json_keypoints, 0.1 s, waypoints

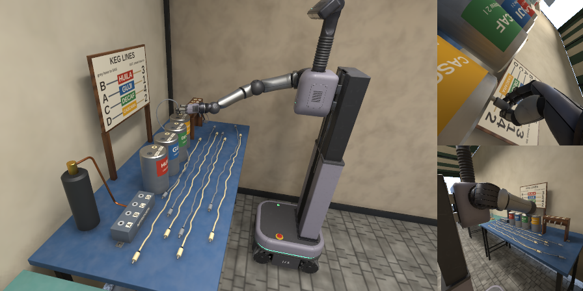R 749 64 247, 98 -18 -12, 20 96 22, 8, tips 10 30 104, 20 51 106, 5 50 106, -8 36 48. Base. Camera 310 1262 726, 14 -86 -48, -98 -19 5
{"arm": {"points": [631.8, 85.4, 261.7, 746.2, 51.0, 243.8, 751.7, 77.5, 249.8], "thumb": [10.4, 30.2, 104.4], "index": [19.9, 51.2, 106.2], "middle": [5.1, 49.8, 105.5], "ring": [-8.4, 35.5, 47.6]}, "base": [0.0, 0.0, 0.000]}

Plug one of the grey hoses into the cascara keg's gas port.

{"arm": {"points": [629.8, 85.1, 247.8, 745.0, 54.3, 230.6, 749.0, 73.4, 235.0], "thumb": [14.1, 47.4, 98.0], "index": [18.1, 40.6, 102.7], "middle": [5.3, 42.1, 101.6], "ring": [-8.3, 34.7, 48.2]}, "base": [-0.1, 0.0, 0.000]}
